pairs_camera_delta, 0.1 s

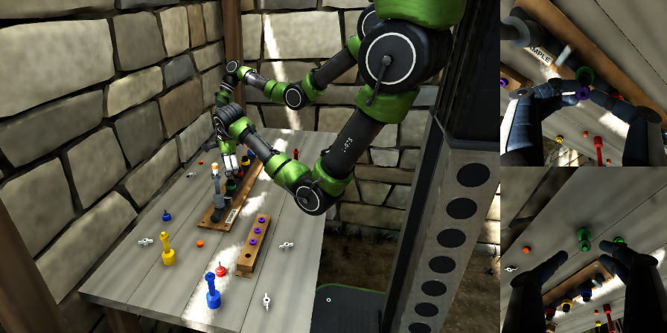R -107 -199 1458, 5 87 49, 78 -34 52, 46, tips 0 -32 145, 12 31 147, -12 31 147. L -72 23 1113, 6 89 46, -31 -42 85, 12, tips 0 16 129, 12 -13 131, -12 -13 131. Base. Camera 1476, -5 -87 -50

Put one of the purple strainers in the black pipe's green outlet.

R: position x=+1 y=+21 z=+11 grip=-1 thumb thumb_x=+0 thumb_y=+0 thumb_z=+0 index index_x=+0 index_y=+0 index_z=+0 middle middle_x=+0 middle_y=+0 middle_z=+0 | L: position x=+0 y=+4 z=+3 grip=-12 thumb thumb_x=+0 thumb_y=-3 thumb_z=-1 index index_x=+0 index_y=+2 index_z=-1 middle middle_x=+0 middle_y=+2 middle_z=-1 | base forward=+0 left=+0 turn_left=+0.0
